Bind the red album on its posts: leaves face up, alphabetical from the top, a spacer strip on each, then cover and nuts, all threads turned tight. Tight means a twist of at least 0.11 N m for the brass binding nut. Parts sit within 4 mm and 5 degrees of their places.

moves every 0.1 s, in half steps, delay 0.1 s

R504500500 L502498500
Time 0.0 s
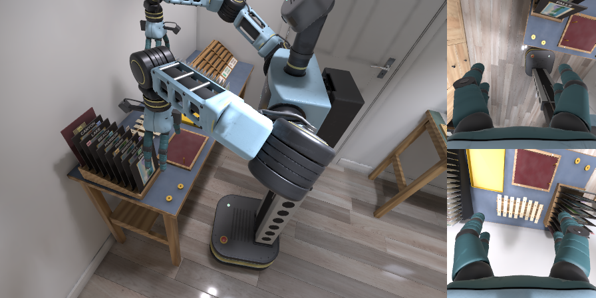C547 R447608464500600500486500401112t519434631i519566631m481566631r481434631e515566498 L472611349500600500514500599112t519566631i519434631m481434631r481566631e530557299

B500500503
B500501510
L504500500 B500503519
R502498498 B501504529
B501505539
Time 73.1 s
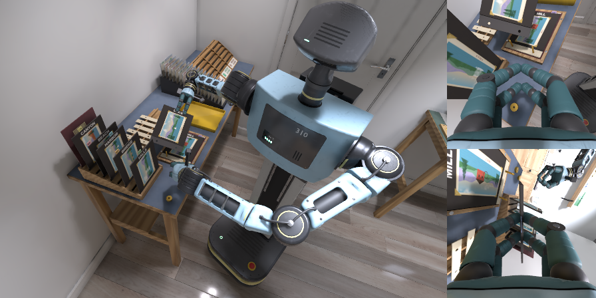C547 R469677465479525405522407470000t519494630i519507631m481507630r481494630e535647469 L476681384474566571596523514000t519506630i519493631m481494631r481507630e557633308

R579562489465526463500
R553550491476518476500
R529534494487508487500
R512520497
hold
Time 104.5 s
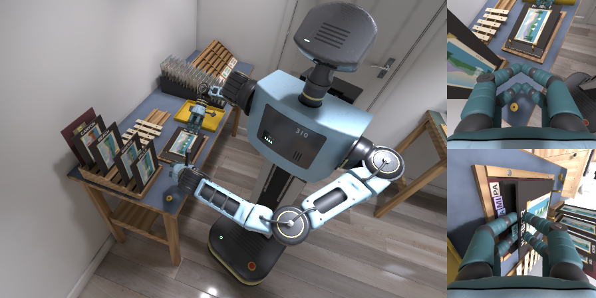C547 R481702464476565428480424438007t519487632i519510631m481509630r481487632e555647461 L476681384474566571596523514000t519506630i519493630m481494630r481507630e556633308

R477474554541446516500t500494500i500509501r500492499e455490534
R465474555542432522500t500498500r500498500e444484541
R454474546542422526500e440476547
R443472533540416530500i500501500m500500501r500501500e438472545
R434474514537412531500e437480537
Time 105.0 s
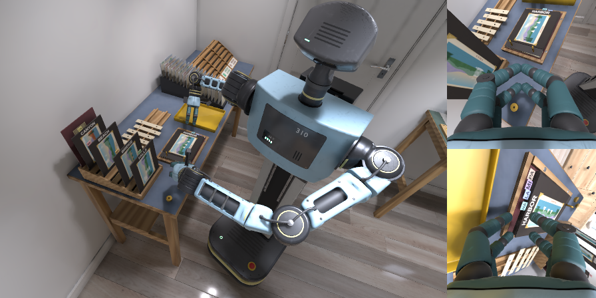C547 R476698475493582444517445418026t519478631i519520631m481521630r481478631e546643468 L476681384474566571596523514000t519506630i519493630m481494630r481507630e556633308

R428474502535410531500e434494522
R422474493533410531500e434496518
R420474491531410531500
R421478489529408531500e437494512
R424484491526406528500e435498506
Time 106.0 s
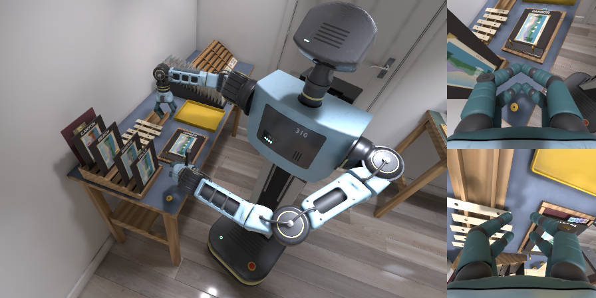C547 R444692476505598483600496506026t519479631i519521631m481521631r481479631e518637476 L476681384474566571596523514000t519506630i519493630m481494630r481507630e557633307

R434508498511398513500
R436508498511398513500 Lr500496499
R436508500511398515500e443490487 Li500503499
R442510501511406513500e451496484
R450514500509418511500
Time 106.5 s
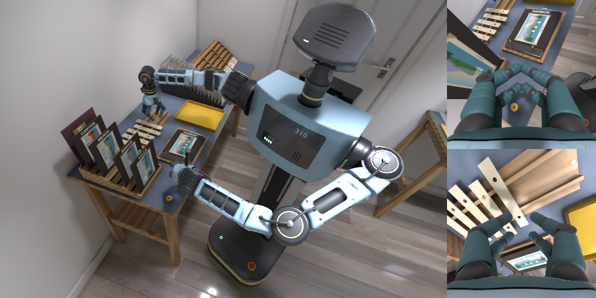C547 R429694476505600495568501574026t519479631i519521631m481521631r481479631e504634475 L476681384474566571596523514000t519506630i519492630m481494630r481507630e557633307

R464518499507440509500
R482518500503466506500
R494514501
R500506500500496502500
hold
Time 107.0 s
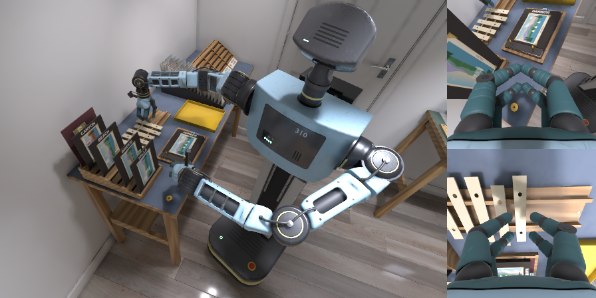C547 R422698477500600500533500595026t519479631i519521631m481521631r481479631e498634473 L476681384474566571596523514000t519506630i519492630m481494630r481507630e557633307

Li500504499
hold
Lm500503498
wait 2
R504502500t500501500i500499500r500501500
R504508500 Lm500503499
R502518500
R502526500
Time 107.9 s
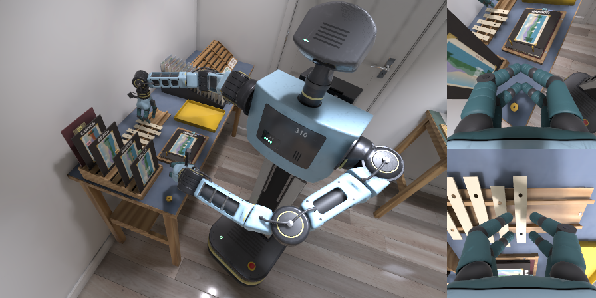C547 R422699477500600500532500595025t519479631i519521631m481521631r481479631e498634473 L476681384474566571596523514000t519506630i519493631m481494630r481507630e557633307

R502532500
R502534498
R502528498
R504518500
R504508500
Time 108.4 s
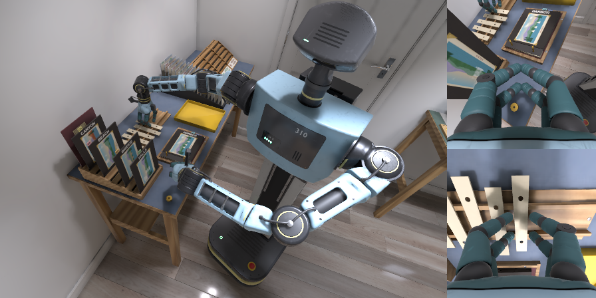C547 R421706476500600500532500595024t519479631i519520631m481521631r481480631e497635471 L476681384474566571596523514000t519506630i519493631m481494630r481507630e557633307

hold
hold
hold
Rt500505500i500495500m500494500r500505500
hold
Rt500505500i500495500m500494500r500505500
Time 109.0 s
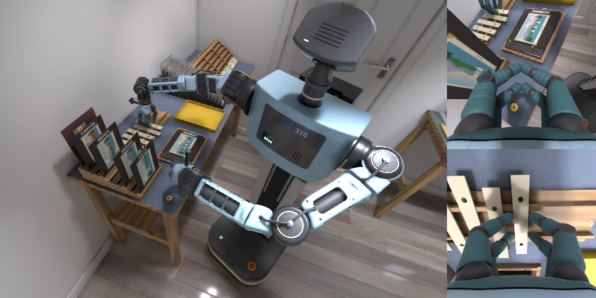C547 R421707476500600500532500595021t519482631i519518631m481519631r481481631e497636471 L476681384474566571596523514000t519506630i519493631m481494630r481507630e557633307

Rt500503500i500498500
Rt500503499i500495498m500494498r500505498
Rt500505498i500491497m500491496r500509497
Rm500491496
Rt500506498i500492497m500491497r500508497
R502496500i500494498m500493498r500507498 Li500503498
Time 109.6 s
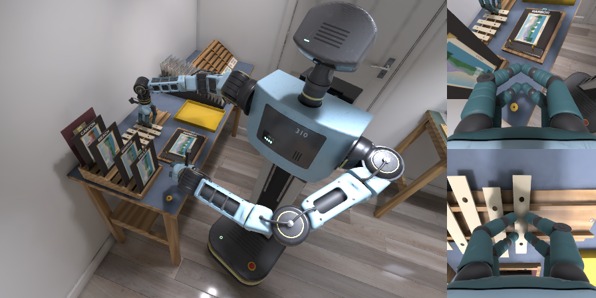C547 R421707476500600500532500595008t519487630i519512630m481511630r481488630e497636471 L476681384474566571596523514000t519506630i519493631m481494630r481507630e557633307

R502488500t500504498i500493497m500492497r500508497
R506472497t500505498i500491496m500491496r500509496
R513454489t500506498m500490496r500510496 Lm500504499
R533448469
R559454441e557512515
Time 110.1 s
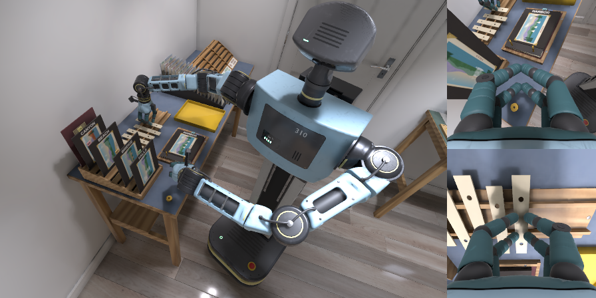C547 R422703476500600500532500595007t519488630i519511630m481511630r481488630e498635472 L476681384474566571596523514000t519506630i519492630m481494630r481507630e557633307

R586464413e578538505
R604472393e586544500
R613476381e587536498 Lm500504498
R619478376e579524497
R619480376e571518494
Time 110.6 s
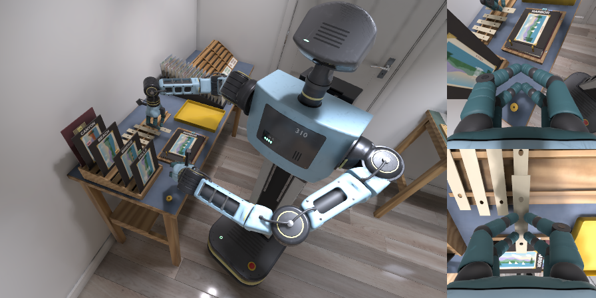C547 R439696458499600501532500595007t519488630i519511630m481511630r481488630e514640474 L476681384474566571596523514000t519506630i519492630m481494631r481507630e557633307

R619480376e561514493
R608484385e545512492
R589492397e529512492
R565502419
R541514447
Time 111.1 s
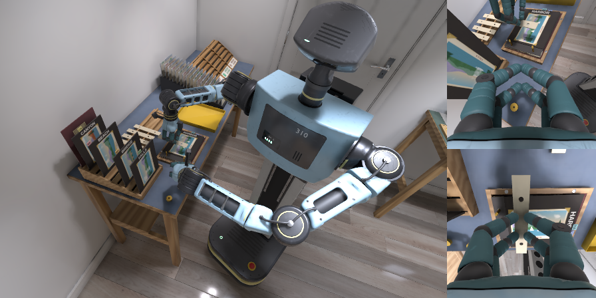C547 R462692433499600501532499595007t519488630i519511630m481511630r481488630e527643473 L476681384474566571596523514000t519506630i519492630m481494630r481507630e556633308

R521518470
R509518487 Lm500503499
R505512494 Lr500497499
hold
hold
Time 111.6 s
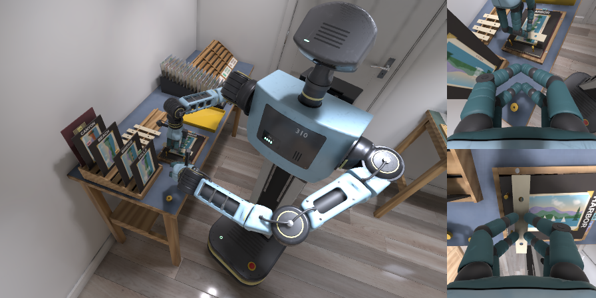C547 R466695426500600500532500595007t519488630i519511630m481511630r481488630e527644472 L476681384474566571596523514000t519506630i519492630m481494631r481507630e556633308

Lm500503498
hold
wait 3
R497502486500498500500
R492504473 Li500504499
R491506469
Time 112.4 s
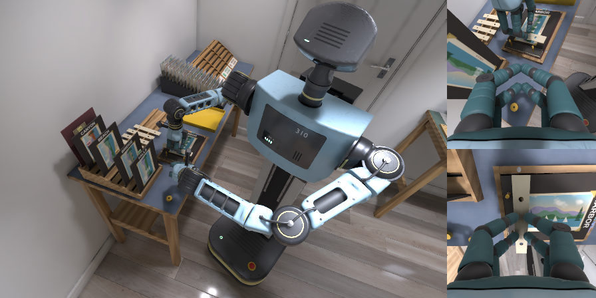C547 R466696424500600500532500595007t519488630i519511630m481511630r481488630e527645472 L476681384474566571596523514000t519506630i519492630m481494630r481507631e556633308

R492506473500498500500
R496506482 Lm500504499
R499510490
R502514496
R502516498
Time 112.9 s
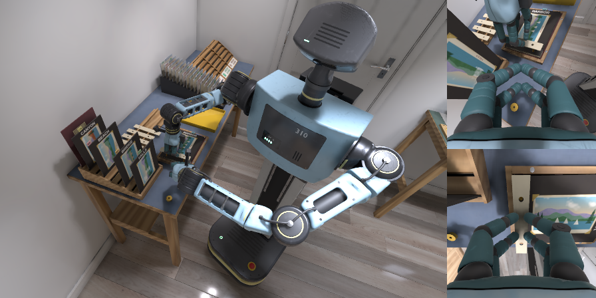C547 R464698420500600500531500595007t519488630i519511630m481511630r481488630e521646470 L476681384474566571596523514000t519506630i519493630m481494630r481507631e556633308

R502516500
R502514500
hold
hold
hold
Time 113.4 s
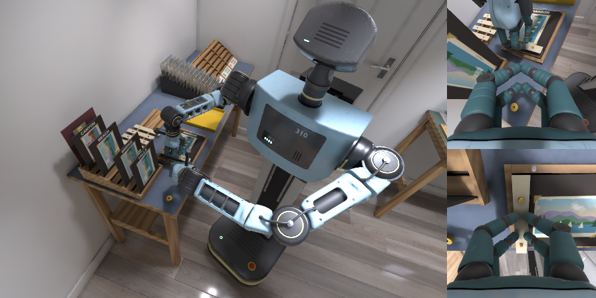C547 R464701420500600500531500595007t519488630i519511630m481511630r481488630e522647470 L476681384474566571596523514000t519506630i519493630m481494631r481507631e556633308

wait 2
R502506500
R502514500
R502518500
R502518500
R504512500
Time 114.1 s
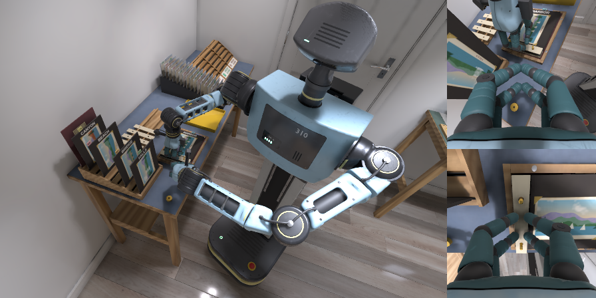C547 R464703420500600500531500595007t519488630i519511630m481511630r481488630e522647470 L476681384474566571596523514000t519506630i519493630m481494631r481507631e556633308

hold
hold
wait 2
Rt500503499i500494498m500494498r500507498
Rt500499500i500500501m500500499r500501500
R502490500t500496501i500504501m500504501r500496501
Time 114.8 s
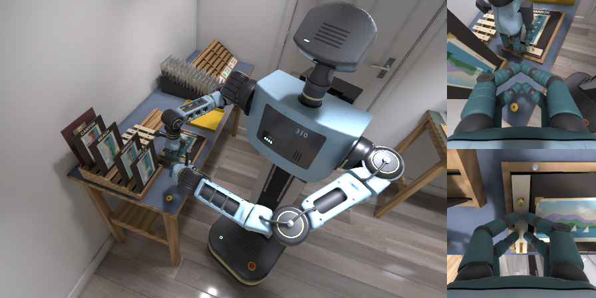C547 R464705420500600500531500595007t519488630i519511630m481511630r481488630e522647470 L476681384474566571596523514000t519506630i519493630m481494631r481507631e556633308

R502478500t500495501i500505501m500505501 Li500503498
R495452506500506500500t500496501i500505501r500495501
R487428509500516500500r500498501e490506495
R466396517500536500500r500499500e468504495
R448374526500556498500e435480508 Li500503499
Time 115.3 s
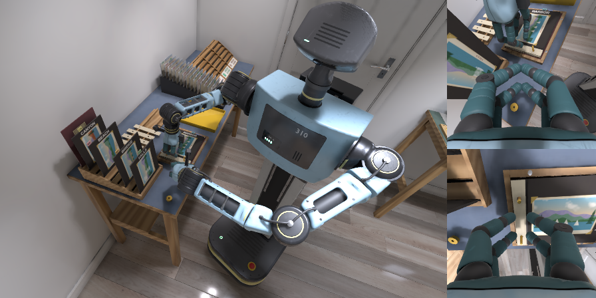C547 R463696421500600500536500593016t519484631i519516631m481516631r481484631e521647470 L476681384474566571596523514000t519506630i519492630m481494631r481507631e556633308

R431356532500570498500e408444524
R423348533502578496500e395420529
R424350523502582496500e394418517
R431362508502584498500e399424503
R450396472502584498500e407438490
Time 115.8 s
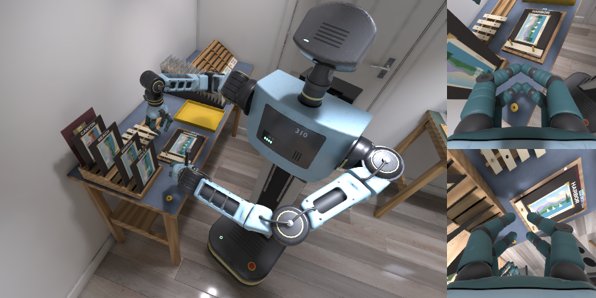C547 R447666427502600500578499562016t519484631i519516631m481516631r481484631e504637474 L476681384474566571596523514000t519506630i519492630m481494631r481507631e556633308

R468430433502584498500e412448478
R485464398502586498500e412452468
R495484379502584498500e415444464
R501496374500582498500
R503500376500576498500
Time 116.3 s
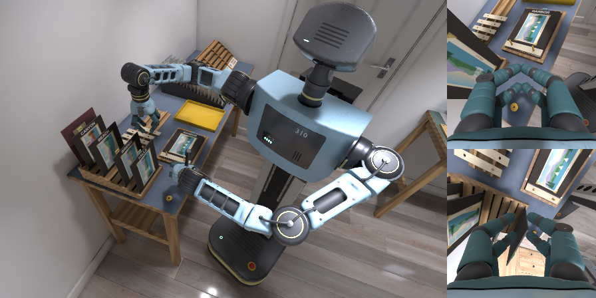C547 R441655410503600500600497504016t519484631i519516631m481516631r481484631e485624469 L476681384474566571596523514000t519506630i519492630m481494631r481507631e557633307

R500506392498560498500 Li500504498
R496512411498544500500 Li500504498
R495514439 Li500504498
R497512464 Li500504499
R500506482
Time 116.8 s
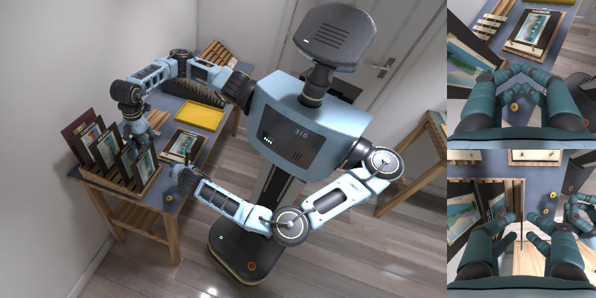C547 R440657390504600500595496469016t519484631i519516631m481516631r481484631e471610460 L476681384474566571596523514000t519506630i519493630m481494631r481507631e557633307

R501502494498502500500 Lr500497498
R502500498
hold
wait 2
R504506500t500502499i500496499m500497499r500503499
R504516500t500508497i500487495m500488495r500512495
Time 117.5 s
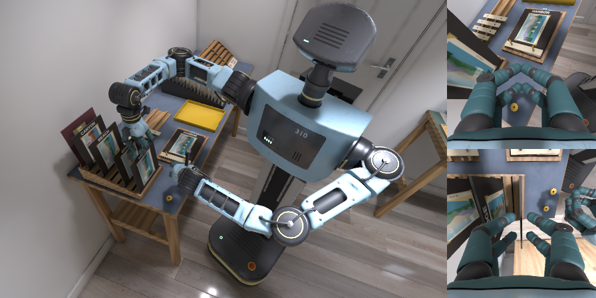C547 R440658388504600499595496468016t519484631i519516631m481516631r481484631e470608458 L476681384474566571596523514000t519506630i519493630m481494630r481507630e557633307

R504526498t500503499i500495498m500495498r500505498
R502532498t500508497i500487495m500487495r500513495
R504530498t500499501i500500501m500500501r500500501
R504524500t500505498i500492497m500492497r500508497
R504518500t500495502i500509504m500509504r500493503
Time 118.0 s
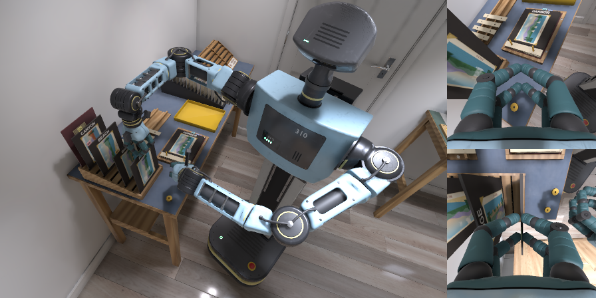C547 R440663388504600499595496468000t519491628i519506627m481506627r481492628e470608458 L476681384474566571596523514000t519506630i519493630m481494630r481507630e557633307

Rt500496502i500511504m500510504r500493503
Rt500495503i500511505m500511505r500492504
Ri500505502m500505502r500496502
Rt500500501i500500499m500501500r500500499
R506496501t500501500i500498499m500498499r500502499
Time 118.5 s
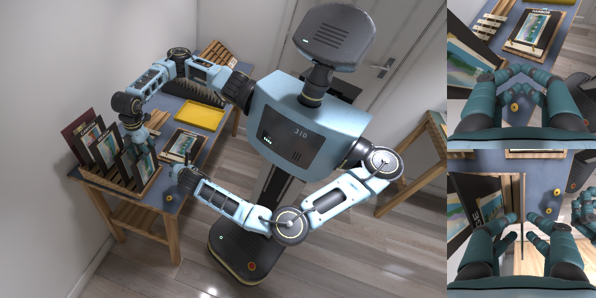C547 R440665388504600499595495468015t519485632i519516632m481516632r481484632e470608458 L476681384474566571596523514000t519506630i519493630m481494630r481507630e556633307

Rt500507499i500493499m500493499r500507499
Ri500495500r500505500 Li500503499
Rt500506500i500495500r500505500
Rt500505500i500495500m500495500r500505500
Rt500503500i500495500m500495500r500505500
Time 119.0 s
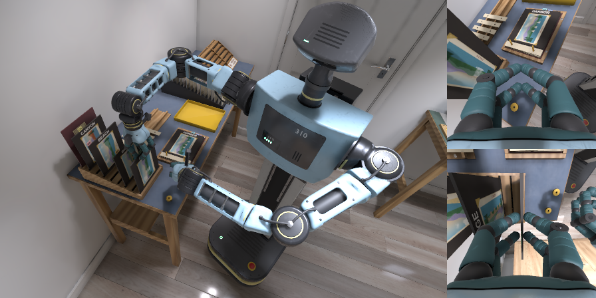C547 R440665388504600499595495468003t519491631i519511631m481510631r481490631e470609458 L476681384474566571596523514000t519506630i519492631m481494630r481507630e557633307

Rt500500499i500499500m500499500r500505500
Rt500512494i500482491m500483491r500516491
Rt500523486i500467478m500468478r500531478
Rt500530479i500458464m500458464r500540464
Rm500460465r500539466
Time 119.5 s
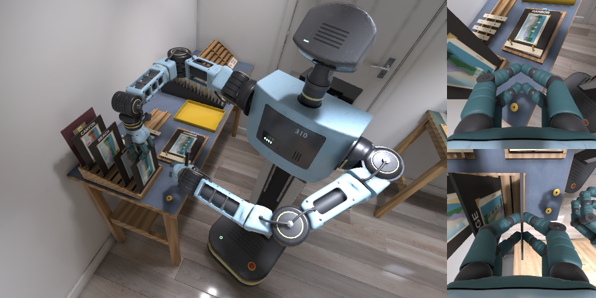C547 R440665388504600499595495468000t519494630i519508631m481508631r481494630e470609458 L476681384474566571596523514000t519506630i519492631m481494630r481507630e557633307

R504492500t500528481m500460466r500538467
R502484500
R503468506498502502500
R507446517494502501500
R520434550484500505500e554568549
R536436597467500511500e614624574 Lr500496499
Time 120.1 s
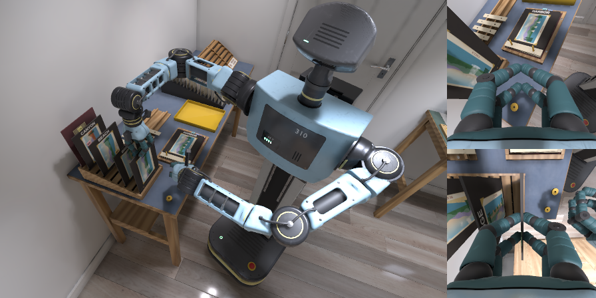C547 R440660389504600497594495467000t519494630i519507631m481507631r481494630e471610460 L476681384474566571596523514000t519506630i519492631m481494630r481507630e557633307

R553452651450502516500e687656587
R567466693440504521500e745660566
R577480716436506522500e770624532
R583486722434506524500e750586492
R584494712434508522500e705540476
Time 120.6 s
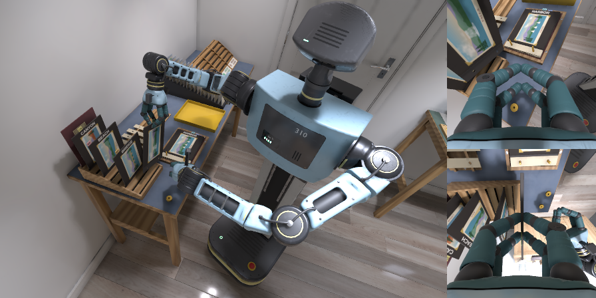C547 R450650419493592461595494469000t519495630i519508631m481507631r481494630e510640473 L476681384474566571596523514000t519506630i519492631m481494630r481507631e557633307

R579500698434510518500e643518472
R568514663437514505500e588504480
R554532615443520485500e555488495
R542550568449526465500e536484501 Li500504498
R535560535454530448500e524490500
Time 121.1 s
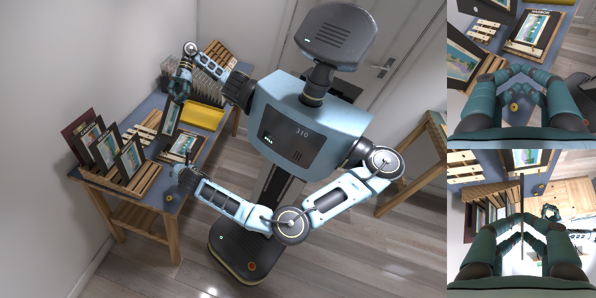C547 R465651456481562424592485464000t519495630i519507631m481507631r481494630e540645469 L476681384474566571596523514000t519506630i519492631m481494630r481507631e556633308

R530566519455532440500
R527568510457532436500
R527570508457532436500
R527568508457530436500
R527568508457530436500
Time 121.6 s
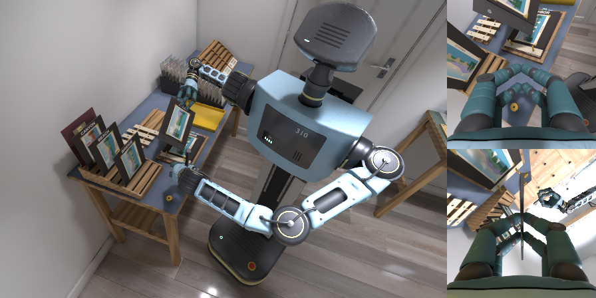C547 R471665461483541410566437459000t519495630i519507631m481507631r481494630e544645468 L476681384474566571596523514000t519506630i519493630m481494630r481507631e557633308

R528568506457530438500
R528568506457532438500e497520484
R530568507457530438500t500527482e498522482
R526566506463526445500 Lm500503498
R522560504470520455500 Lr500497498
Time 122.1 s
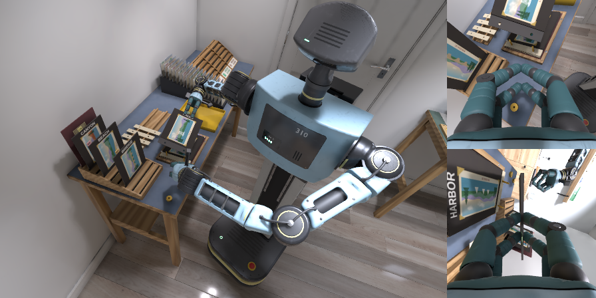C547 R476679463475519405520405476000t519495630i519507631m481507631r481494630e544648465 L476681384474566571596523514000t519506630i519493630m481494630r481507631e557633308

R514548501481514470500 Li500503499
R508534501 Lm500503499
R504520498 Lr500497499
hold
hold
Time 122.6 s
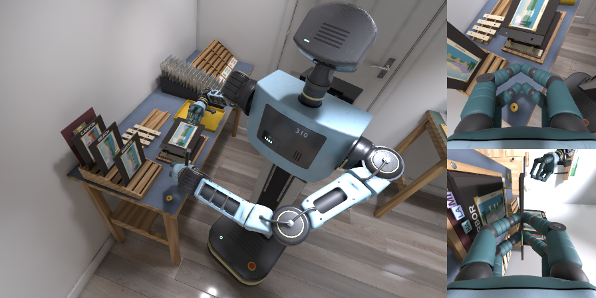C547 R479689463469511406497401490000t519495630i519507631m481507631r481494630e543651463 L476681384474566571596523514000t519506630i519492630m481494630r481507630e556633308

hold
R502498500500500500500
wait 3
R502506498
R502512496502500500500
R502516496 Lr500496499
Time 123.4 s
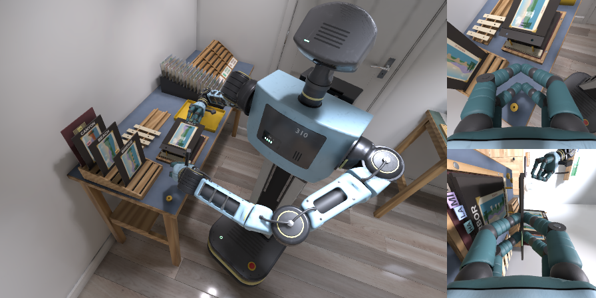C547 R479690463469511406497401489000t519495630i519507631m481507631r481494630e542651463 L476681384474566571596523514000t519506630i519492630m481494630r481507630e556633308

R500514496
R500512498
R500512498
R502514498t500526483i500459464m500460465
R502514498
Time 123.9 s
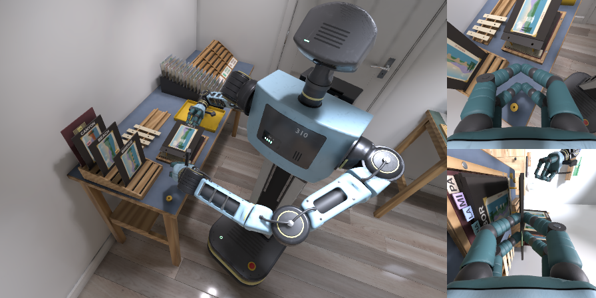C547 R479693463469512406497401488000t519495630i519507631m481507631r481494630e541652463 L476681384474566571596523514000t519506630i519492630m481494630r481507631e556633308

R502514500
R502510500
hold
hold
hold
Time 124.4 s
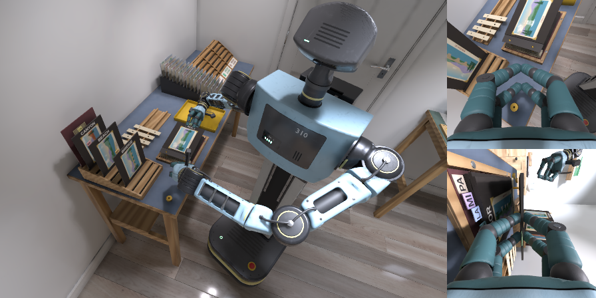C547 R479696463469512406497401488000t519494630i519507631m481507630r481494630e539652463 L476681384474566571596523514000t519506630i519492630m481494630r481507631e556633308

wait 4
R502500498504500498500t500521488i500464471m500465473r500533474
R502502498510500497500t500516492i500470479m500471481r500526482
R502504498519500494500t500510496i500478487m500479488r500518489
R502506498525500492500t500507498i500483491m500484492r500513493
R502508496531502491500t500506498i500487493m500488494r500510495
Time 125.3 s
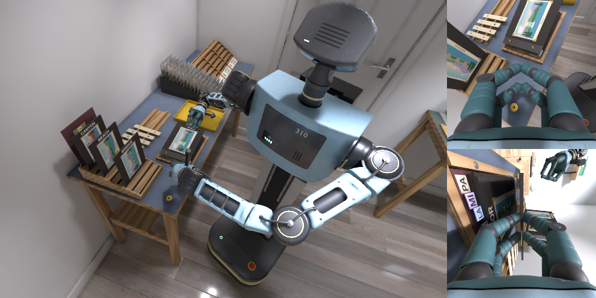C547 R479696462469518406495402483000t519494631i519507631m481508631r481494630e541651463 L476681384474566571596523514000t519506630i519492630m481494630r481507631e556633308

R502508496535502489500t500505498i500490494m500491495r500508496e538484497
R502510496537502487500t500505498i500492496m500493497r500507497e537484495
R500512498537502487500t500504498i500493497m500494497r500506497
R500514498535502489500t500504499i500495498m500495498r500506498
R500516498533500489500m500496499r500505498
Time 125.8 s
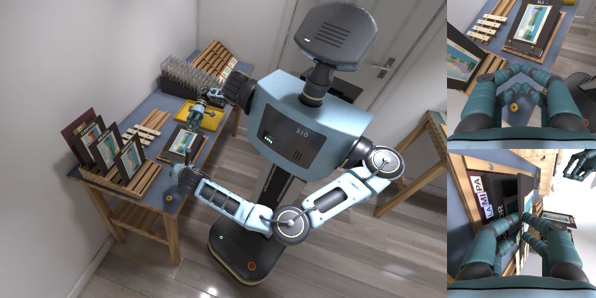C547 R479699462471543414486410459000t519492631i519508630m481508630r481492631e549648463 L476681384474566571596523514000t519506630i519492630m481494630r481507631e556633308

R502512496527500492500t500504499i500496499m500497499
R502508498519500494500i500497499e513500493
R502504498510500497500m500498499r500506497
R500502498
Ri500498499
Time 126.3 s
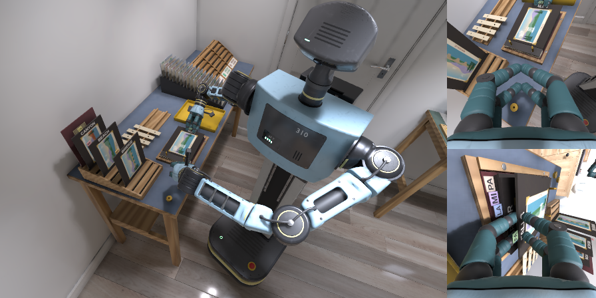C547 R479702462475559424481419444001t519491632i519508630m481508630r481490632e553646462 L476681384474566571596523514000t519506630i519492630m481494630r481507631e556633308

hold
Rm500498500r500505498
hold
R502498500504500500500t500502499i500499500m500499500r500503499
R503496506508500499500t500499500i500499500m500500499r500501500e504502496
R507490517514498497500t500498500i500502500m500502500r500498500e502502496
R508484529522494496500t500496500i500504500m500504500r500496500e502496502
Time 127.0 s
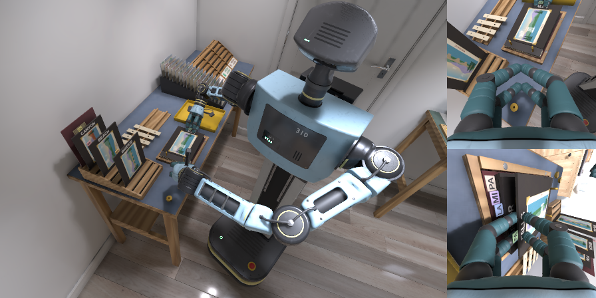C547 R479702463475561425481421442002t519490632i519509630m481509630r481489632e553646462 L476681384474566571596523514000t519506630i519492630m481494630r481507631e556633308

R502480542532480501500t500489499i500511500m500511500r500490499e492484517
R494480550537462509500t500488499i500514500m500512501r500488499e476486526
R481478553541444518500t500492499i500508500m500508500r500488498e457488532
R472478550542430524500i500504500m500504500r500496499e450484538
R458476539542422526500m500501500r500501499e446476541
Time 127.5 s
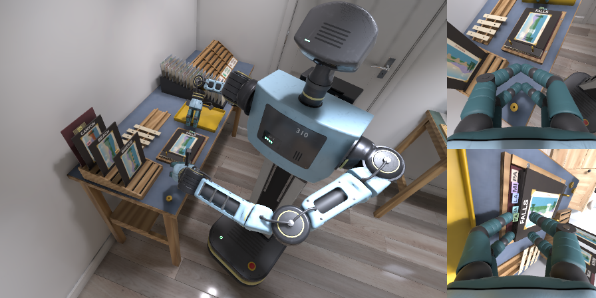C547 R478699471485576436497435424026t519478632i519521631m481520631r481478631e550645465 L476681384474566571596523514000t519506630i519492630m481494630r481507631e556633308

R446476519540416530500t500501499r500503500e444474539
R432476500537412531500e439482531
R423476485535410531500t500501500e434498518
R418476477533410531500e433500514
R416474473531410531500e434492516
